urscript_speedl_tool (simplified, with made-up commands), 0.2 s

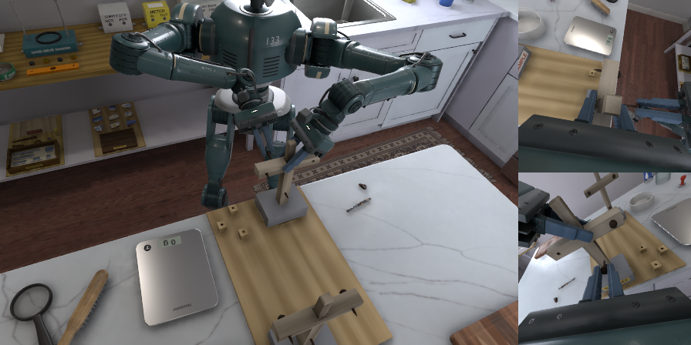R 64 644 657, 35 45 -82, -93 24 -27, 12. L 103 607 579, -57 79 -24, -37 1 93, 28. Base. Camera 817, 5 75 67, 100 -6 0

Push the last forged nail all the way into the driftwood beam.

right: speedl(in_tool([0.002, -0.222, -0.034, 0.25, 1.11, -0.01]), a=5)
right: rq_move(240)
left: speedl(in_tool([0.000, 0.000, 0.000, 0.00, 0.00, 0.00]), a=5)
left: rq_move(212)
set_base([0.000, 0.000, 0.00])
